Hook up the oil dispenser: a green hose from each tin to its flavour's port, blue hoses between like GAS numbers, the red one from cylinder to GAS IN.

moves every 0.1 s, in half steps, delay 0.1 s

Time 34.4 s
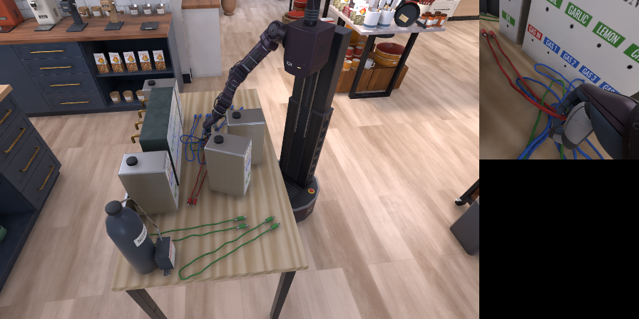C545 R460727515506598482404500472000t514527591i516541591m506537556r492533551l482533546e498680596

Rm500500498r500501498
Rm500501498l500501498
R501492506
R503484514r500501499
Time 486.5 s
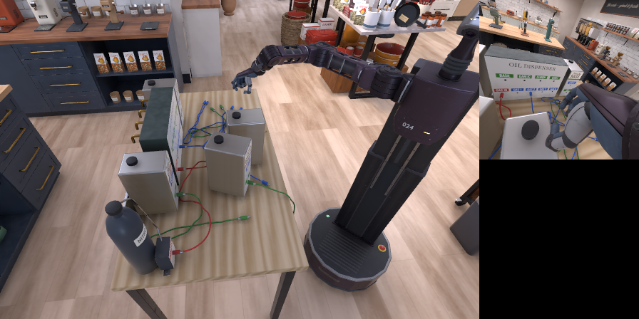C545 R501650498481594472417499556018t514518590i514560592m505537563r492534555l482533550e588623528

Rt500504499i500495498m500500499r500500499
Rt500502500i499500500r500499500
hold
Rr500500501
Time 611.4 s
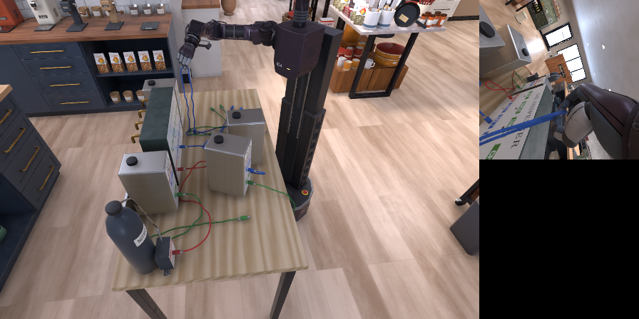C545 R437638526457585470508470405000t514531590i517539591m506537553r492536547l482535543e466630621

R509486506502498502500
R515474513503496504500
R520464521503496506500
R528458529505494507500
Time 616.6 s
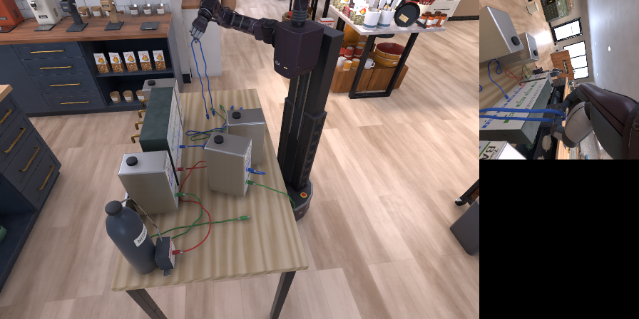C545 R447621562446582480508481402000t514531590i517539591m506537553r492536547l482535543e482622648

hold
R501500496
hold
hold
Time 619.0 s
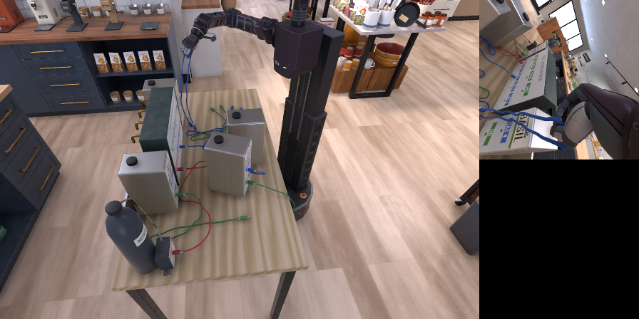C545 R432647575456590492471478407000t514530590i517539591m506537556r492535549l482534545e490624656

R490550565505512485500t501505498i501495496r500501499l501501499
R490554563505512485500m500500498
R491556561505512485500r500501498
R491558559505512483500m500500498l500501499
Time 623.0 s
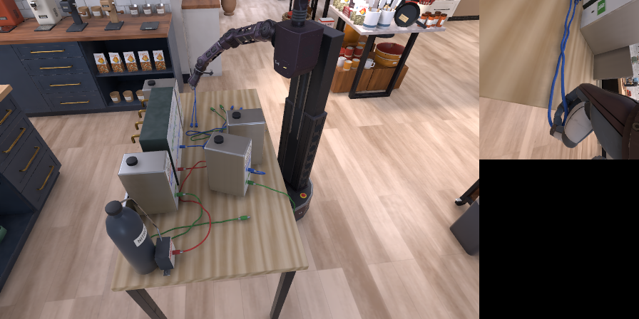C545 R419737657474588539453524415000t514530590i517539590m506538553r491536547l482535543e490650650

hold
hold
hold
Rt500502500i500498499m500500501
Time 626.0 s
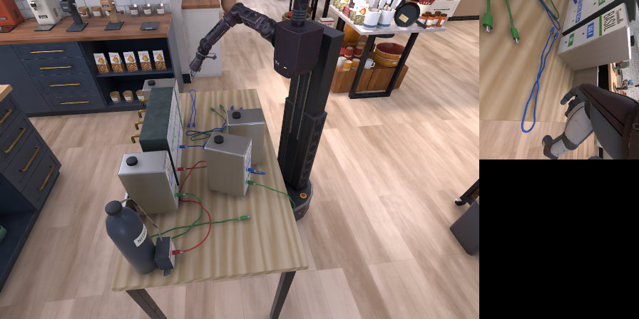C545 R428705645475589538453523415042t513502599i512576600m506537563r491534556l482533550e499620663

hold
R504500489t500509493i501489492
R506500477500500498500t500512492
R507500462497500496500i501490493
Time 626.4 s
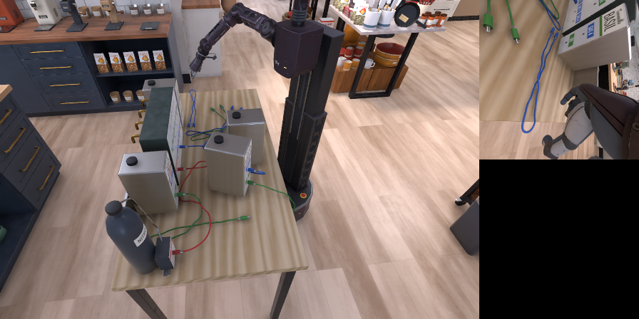C545 R428705645475589539453524415039t513504598i512574599m506537563r491534556l482533550e499620663

R508500448495500497500t500507496i501493498
R512502433493502497500t501505498
R517504417493502495500i501495500
R518502401491500496500i500495500
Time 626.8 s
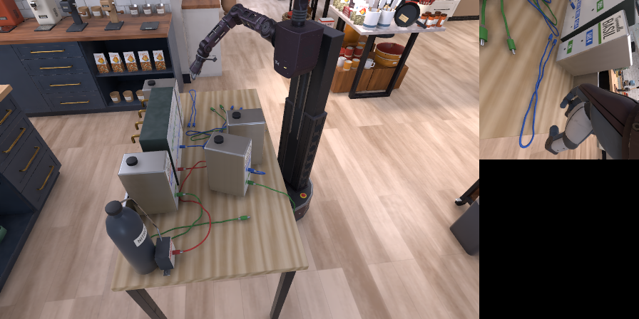C545 R430706635477590536453522415021t513516591i514561592m506537563r491534556l482533550e498621662

R520504390491500494500t500501500
R520504382489500494500t500502501i500498500
R521504378489500494500t500503501
R521506376487502494500t500501500i500499499
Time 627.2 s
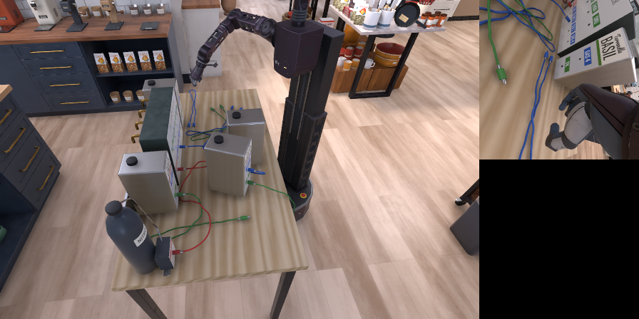C545 R434707614481593530454518413016t514518590i514557592m506537563r491534556l482533550e494627659

R521508376487502494500t500503498i501496498m500500498r500500498l501500499
R517510379489502496500t500500499i500499499m499500500r501500500l501500500
R514514379489502498500t500503499i500497499m500500499r500500499l500500499e463558444
R509520378490504500500t500501501i499502501m500500501r500500501l500500501e463560436
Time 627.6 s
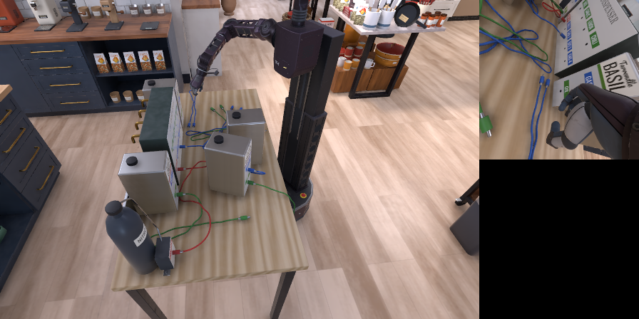C545 R437708589485596522453513413012t514521590i515554590m506537562r491534555l482533549e488639652

R504526381490504500500
R500532382492504500500
R496534383492504502500
R492538385494506503500
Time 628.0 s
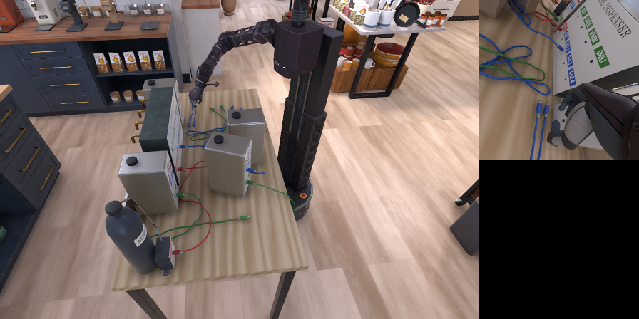C545 R438714564486598516451507413012t514522591i514556591m506537563r492534556l482533550e480652637

R489540392495506505500
R487538403495506505500
R490534416495506505500
R493528432
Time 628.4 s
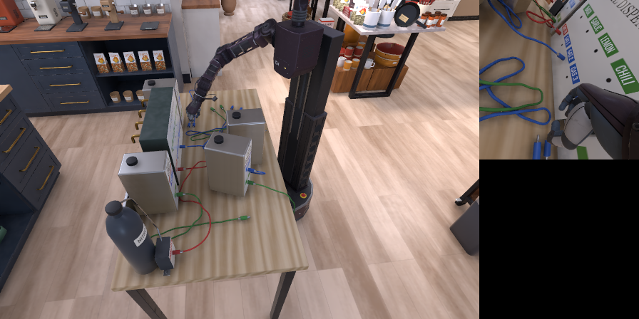C545 R436722542485598513447503415012t514522591i514556591m506537563r492534556l482533550e478663618

R494522446499504504500
R495514462
R499508474498502502500
R500504488
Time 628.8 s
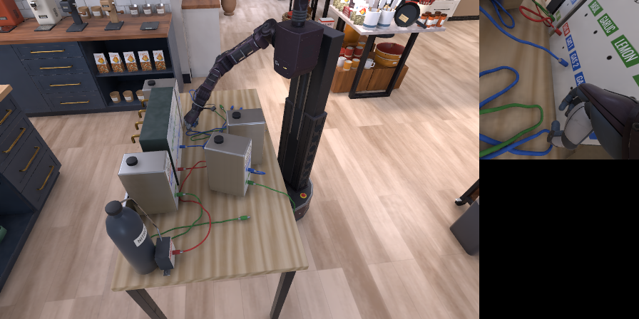C545 R434727530483598513445501417012t514522591i514556591m506537563r492534556l482533550e478668605

hold
R502500500
hold
hold
hold
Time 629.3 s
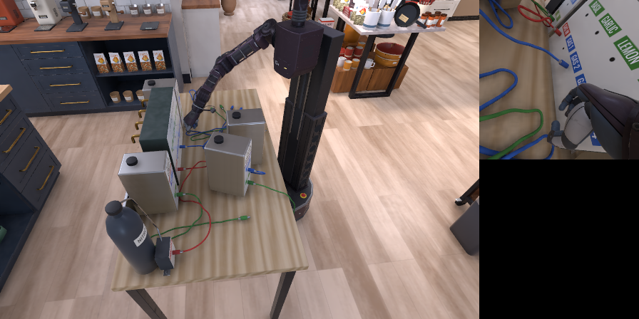C545 R433727529483598512444501417012t514522591i514556591m506537563r492534556l482533550e478668603

hold
R502498502
hold
R502498502
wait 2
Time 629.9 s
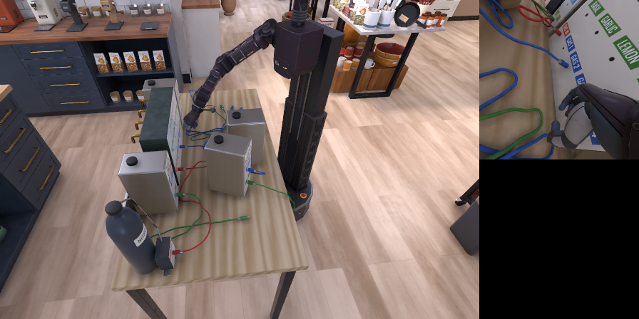C545 R433727529483598512444501417012t514522591i514556591m506537563r492534556l482533550e478668604

hold
R499510496500504500500
R497522493500508500500
R493536487500514500500
R491544483498516500500
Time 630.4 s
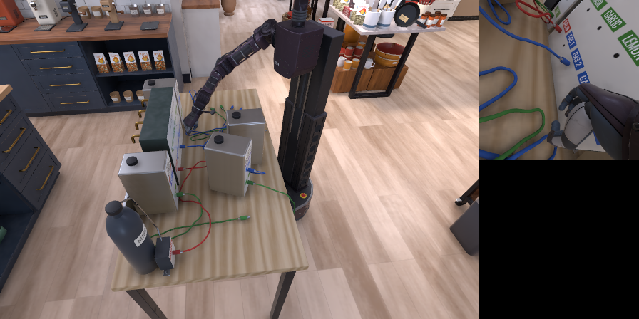C545 R433730528484598513441501419012t514522591i514556591m506537563r492534556l482533550e479669602

R493548487498514502500
R496544491500510502500
R499538496
R502530498
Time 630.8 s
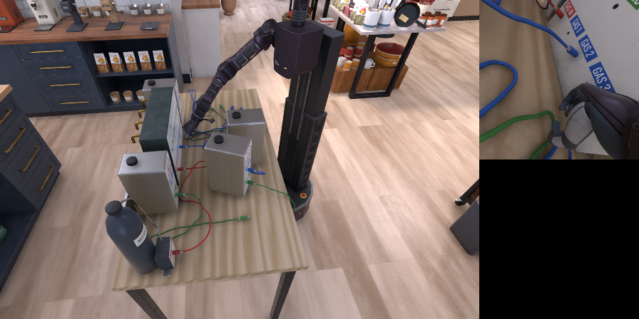C545 R431740526485598514434500425012t514522591i514556591m506537563r492534556l482533550e482673594

R502522500
R502514500
hold
R504506499500502500500i500501501
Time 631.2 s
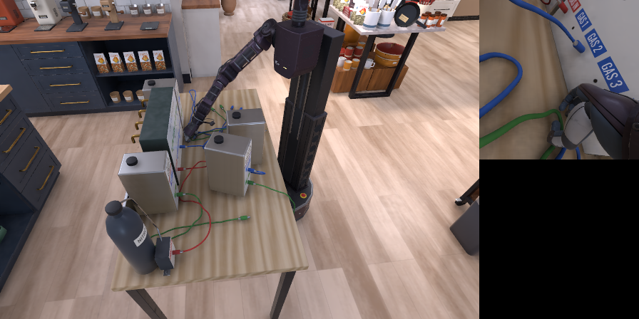C545 R431743526484598513434500425012t514522590i514556591m506537563r492534556l482533550e484675592

hold
Rt501505500i500496501
hold
hold
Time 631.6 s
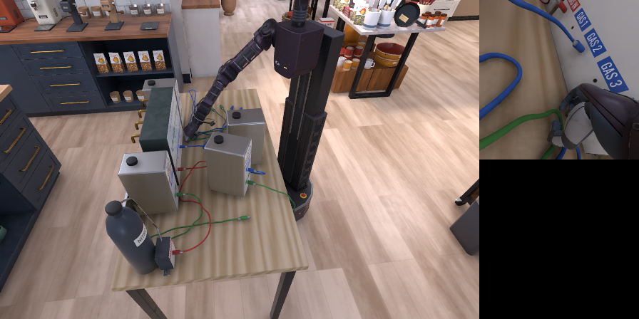C545 R431743526484598513434499425009t514524590i515555591m506537563r492534556l482533550e484675591

Ri500496501
Ri500496501
Rt500496500
Ri500496501
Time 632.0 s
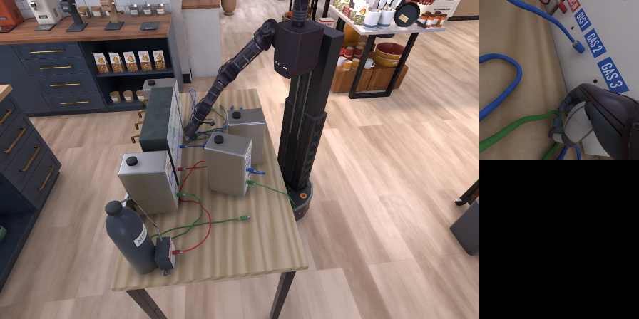C545 R431743526484598513434499425004t514527590i515551591m506537563r492534556l482533550e484675591

Ri500496501
hold
Ri500496501
Ri500496501
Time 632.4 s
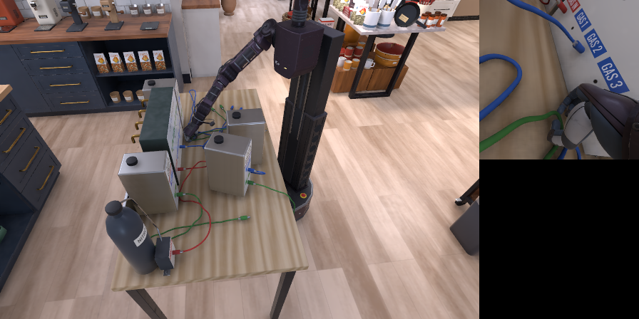C545 R431743525484598513434499425006t514523590i516547591m506537563r492534556l482533550e484675591

hold
Ri500496500
hold
Ri500496500
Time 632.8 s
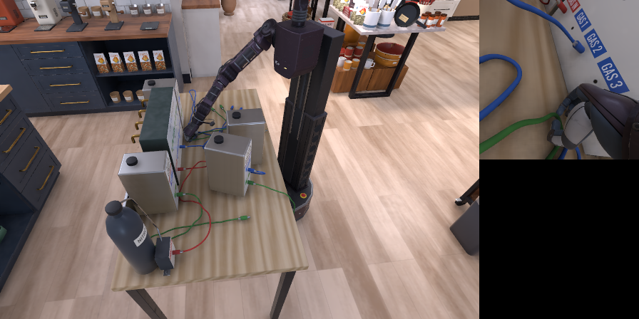C545 R431743525484598513434499425004t514523590i516544591m506537563r492534556l482533550e484675591

hold
Ri500497500
Rt500501500i500500501
Rt500504499i500498499m500500498r500500498l500500499
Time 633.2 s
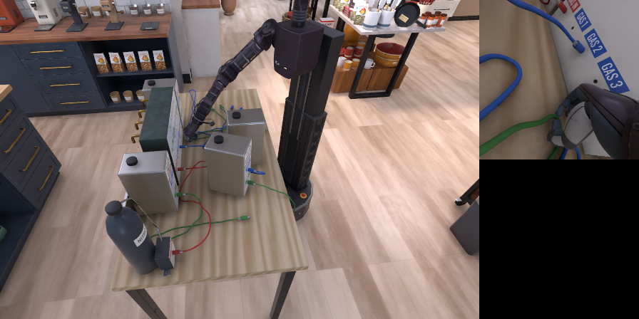C545 R431743525484598513434499425003t514523590i516541590m506537563r492534556l482533550e484675591

Rt501506498i501496498m500500497l500500498
R503500504r500500497l501500498
R503492504m500500497l501500498e491492508
R502486502t500505498i500494497m500500497r500500498l501500498
R502480500t501504499i500495498r500500498
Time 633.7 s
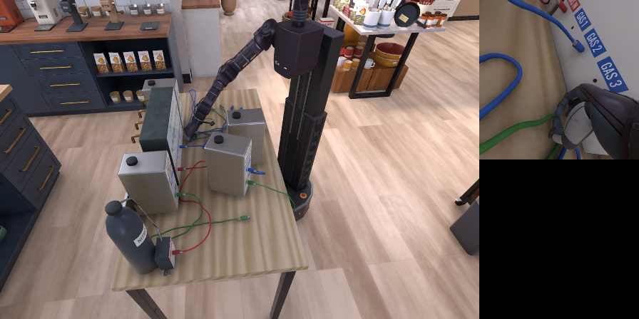C545 R431743526485598514434500425000t515526590i517542591m506537560r492534553l482533548e483674592

R504476499t500503499i499496498m500500497r500500498l500500498
R504470499r500501498
R502472500i499496498m500500499l500501499
hold
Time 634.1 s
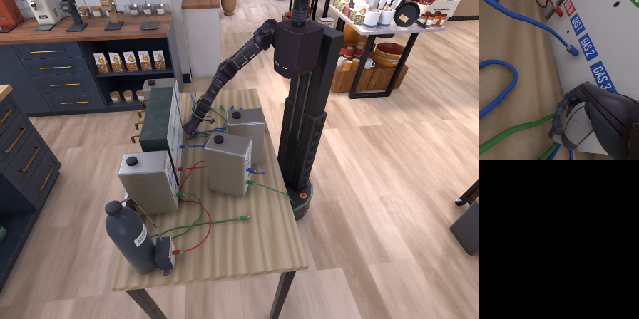C545 R431738526484598513434500425001t514526591i516542591m506537556r492533551l482533546e482673594

Rm500500501
hold
R504498497
hold
R504492499l500500501
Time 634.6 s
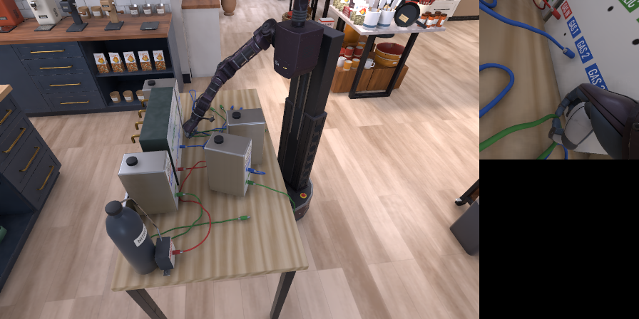C545 R431737526485598514434500425001t514526591i517542592m506537557r492534550l482534545e481672595

R504484499500498500500r500500501
R506474501
R508464500500496502500
R512452500500494502500
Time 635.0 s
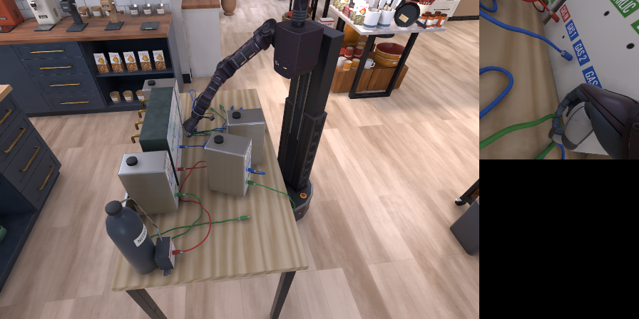C545 R431734526484598513434500425001t514526591i517542592m506537557r492534551l482534546e481672596

R514444499500494502500
R515440501499492504500
R515436501499488506500t501504498i501495497
R517430505499484506500t501505498r500501499l500500499
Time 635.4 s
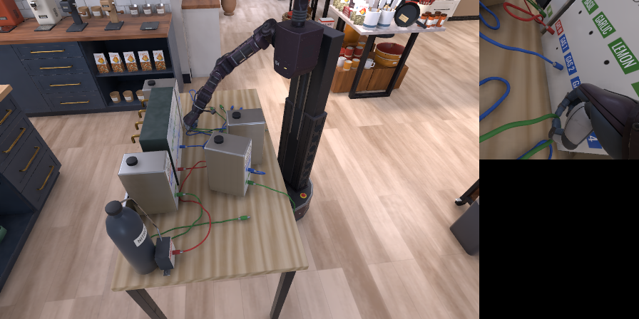C545 R434723526482598512438498422001t514526591i517541592m506537557r492534551l482534546e479669601

R520424506499482504500i500494496m500500499r500501498
R520416510499480506500t500506498m500500498l500500498
R523410514497480507500t501507497r500500498e482458542
R525410516497480507500i500494496m500500498r500501498l500501498e482454544
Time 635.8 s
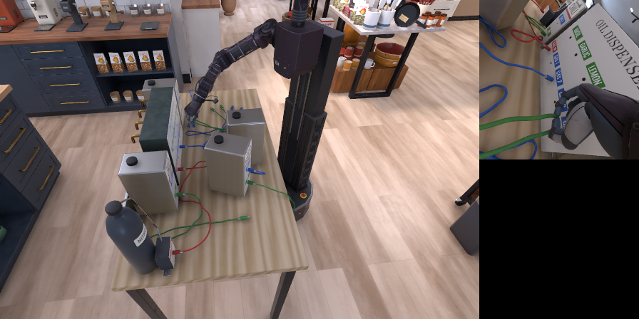C545 R437708528476597509448495415000t514526591i518541591m506537556r492535550l482534545e476663609

R526408517497480507500m500501498
R528408517497478507500
R530408519497478507500r500500499
R534412520499478506500
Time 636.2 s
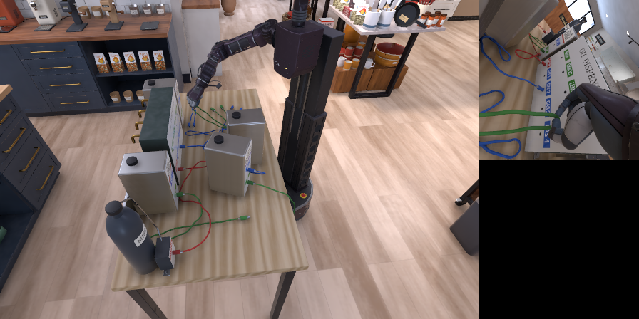C545 R441690531470595503461490408001t514526591i516541592m506538553r492536548l481535543e473654617

R534412520499478506500
R532420518497480507500
R527432515497484505500
R520452510498488502500
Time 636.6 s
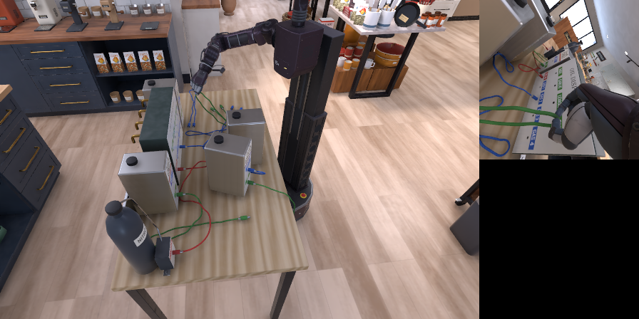C545 R448672535465594497476487404001t514526591i516541592m506538553r492536547l481535543e472646625

R514466508500492502500
R509484502t500505498i501495497
Rt500504498m500500501r500500501l501499501
R502498498m500499502r500499502l501499502
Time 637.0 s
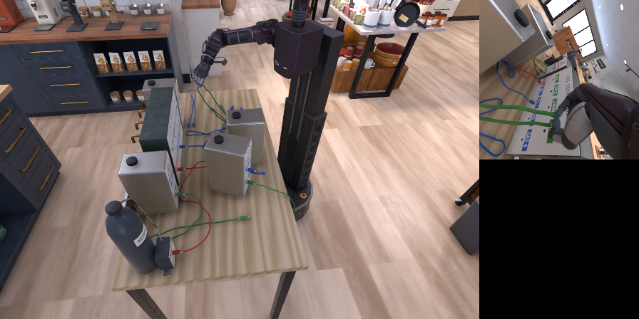C545 R450665537464593494482486403001t514526591i516541592m506538553r492536547l481535543e472642627

Rm500499503r500499503
hold
Rm500500502l500500501
hold
